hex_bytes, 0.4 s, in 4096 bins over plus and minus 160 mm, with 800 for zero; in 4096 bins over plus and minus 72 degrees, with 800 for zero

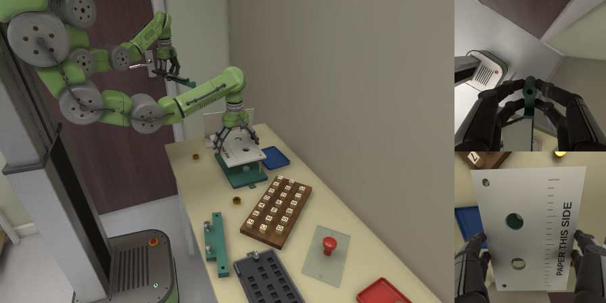R 9 602 922, 0 100 0, -94 0 -34, 126, tips 18 -78 144, 18 77 144, -18 77 144, -18 -78 144. L -307 505 1421, 0 100 0, 67 0 74, 11, tips 19 13 145, 18 -14 145, -18 -14 145, -18 13 146. Base. Camera 1514, -2 57 82, 100 4 0

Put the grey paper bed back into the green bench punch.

7FB7F08617E88027FF03E800800800800800800800800800800800800800800800800800800FFF800800800800800800800800800800800800800800800
